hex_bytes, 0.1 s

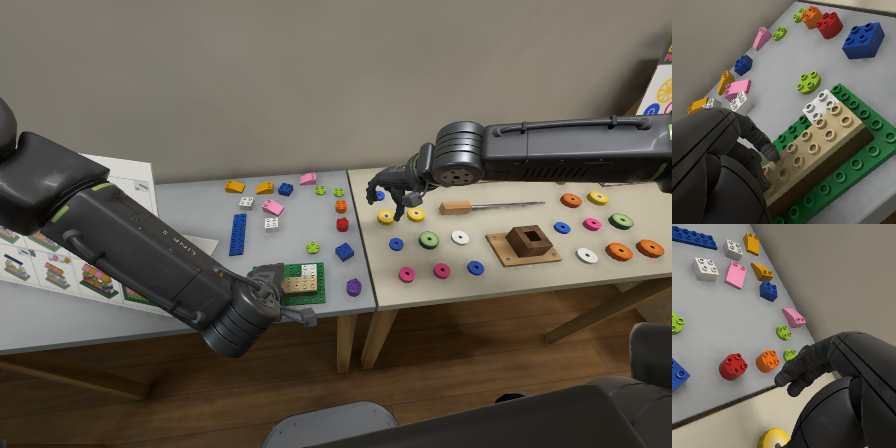R 101 397 379, 0 100 0, -64 0 77, 53, tips 12 6 105, 20 72 106, 5 73 106, -8 34 55, -18 33 50. L -108 483 223, 0 100 4, 8 4 -100, 43, tips 12 -1 100, 12 -77 98, 5 -36 62, -9 -34 56, -18 -33 50. Base. Head -10 50. Camera 522, 0 77 64, 100 0 0

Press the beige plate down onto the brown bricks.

7FE8048038008008005528008008008008008008008008008008008008008008007FF7FC7AB8008008007818008008008007FF812800800800800800800800800800800800800800800
